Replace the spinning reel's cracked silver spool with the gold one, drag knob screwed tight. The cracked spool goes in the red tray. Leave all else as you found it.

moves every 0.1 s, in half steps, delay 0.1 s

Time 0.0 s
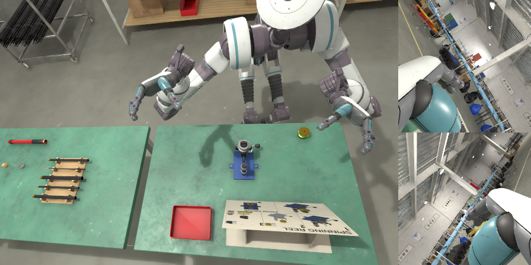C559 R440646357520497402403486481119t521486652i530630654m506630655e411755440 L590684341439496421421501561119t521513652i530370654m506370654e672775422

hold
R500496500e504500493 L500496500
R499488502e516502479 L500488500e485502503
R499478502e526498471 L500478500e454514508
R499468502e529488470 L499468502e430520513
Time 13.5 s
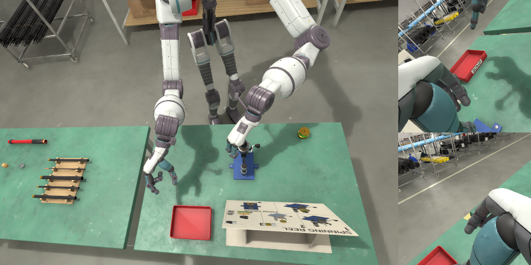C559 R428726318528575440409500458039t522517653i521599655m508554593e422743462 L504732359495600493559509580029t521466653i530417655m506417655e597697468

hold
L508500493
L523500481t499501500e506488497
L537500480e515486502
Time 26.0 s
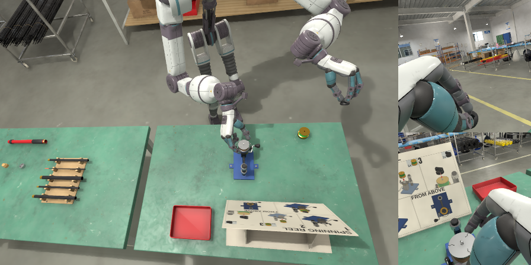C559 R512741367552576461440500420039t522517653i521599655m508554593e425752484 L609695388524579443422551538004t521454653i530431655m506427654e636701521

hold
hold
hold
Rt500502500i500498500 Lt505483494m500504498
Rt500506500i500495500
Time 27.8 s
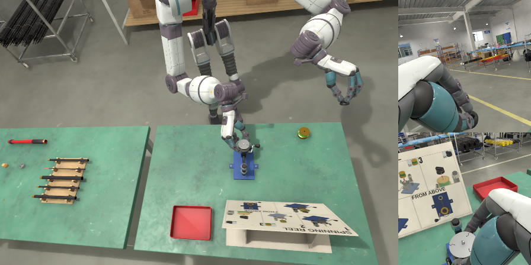C559 R512739367552576461440500420026t521526653i522589655m508554586e426752483 L609695388524579443422551538004t522454653i530431655m506428654e636701521

R502460501
R500458500m500500496
R500458500e508492474
R499460497m500501497e504492472
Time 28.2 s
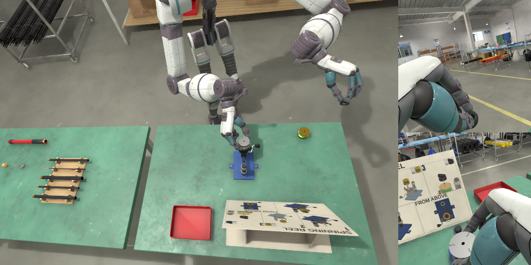C559 R512731367553576461441500420026t521526653i523589655m508554581e428751479 L609695388524579443422551538004t522454653i530431655m506428654e636701521

R489460487
R476464473
R460474454
R447490440e472482468
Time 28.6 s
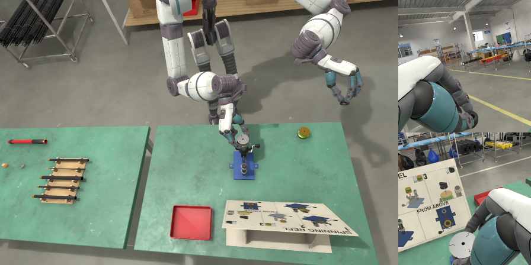C559 R509723363552576461441500420026t521526653i523589655m508555579e427749472 L609695388524579443422551538004t522454653i530431655m506428654e636701521

R436502427500504500500e467482470
R430512421500508500500e469482473
R430524421500512500500e479486481
R430530421500514500500e485490482
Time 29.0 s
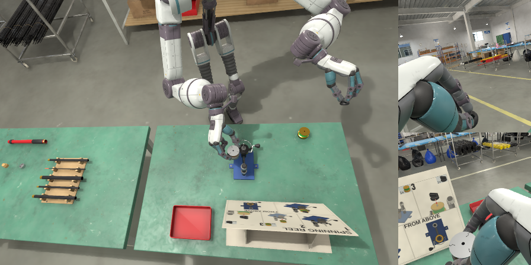C559 R496725348551576460438500422026t521526653i523589655m508555579e421745466 L608695388524579443422551538004t522454653i530431655m506428654e636701522

R432534422498516499500e491490483
R432536422498518499500t503518496m500501499e492490482
R430534421497518501500
R432536422499516502500
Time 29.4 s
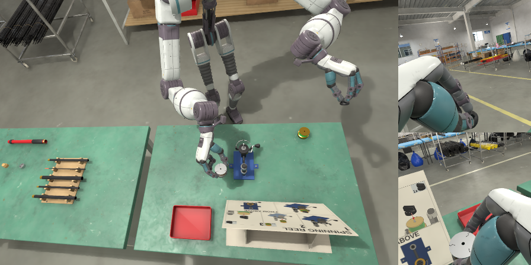C559 R482732331547576455430501429027t522526653i523589655m508556579e419743462 L609695388524579443422551538004t522454653i530431655m506428654e636701522

R432534422499516502500
R432534422499518502500e502482469
R432536422498518499500e501480466
R432534422498518499500e504480465
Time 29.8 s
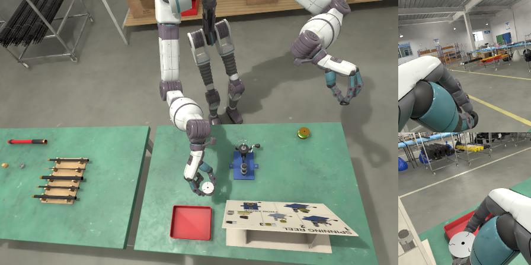C559 R468739314541576450422501437027t522526653i523589655m508556578e420739455 L609695388524579443422551538004t522454653i530431655m506428654e636701521

R436534427499516502500e506478465
R440532431499514502500
R448532442497514501500
R458538453499512502500
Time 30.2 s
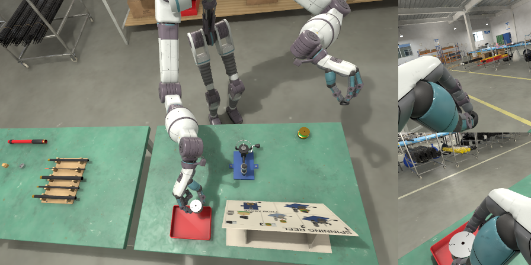C559 R455746298536576446416501446027t522526653i523589655m508556578e421734448 L609695388524579443422551538004t522454653i530431655m506428654e636701521

R470544467499508502500
R477542475
R487540486
R493530492
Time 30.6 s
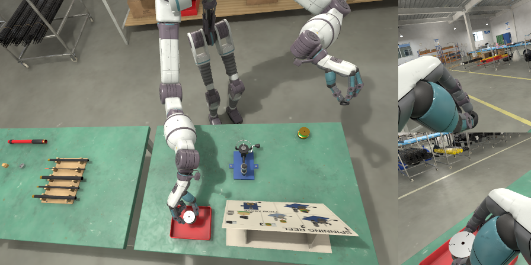C559 R449755291533576444414500449027t522526653i523589655m508556578e423733446 L609695388524579443422551538004t522454653i530431655m506428654e636701521

R497518498
hold
R500500500
hold
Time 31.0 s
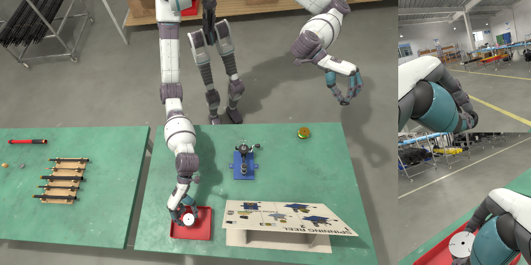C559 R448758290533576444414500449027t522526653i523589655m508556578e423733446 L609695388524579443422551538004t522454653i530431655m506428654e636701522

Rt501517497
hold
hold
R502500501
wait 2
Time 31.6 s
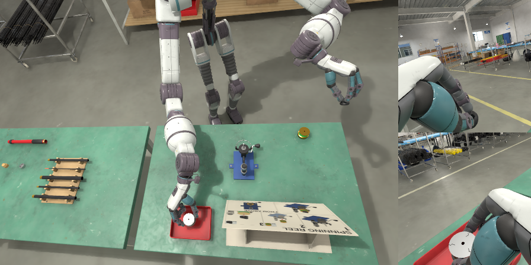C559 R448758290533576444414500450027t522526653i523589654m508556578e423733446 L609695388524579443422551538004t522454653i530431655m506428654e636701522

hold
R500502500 Li499514494m500503499
R500506500
R500510500e494500499
R500512500
R500512500
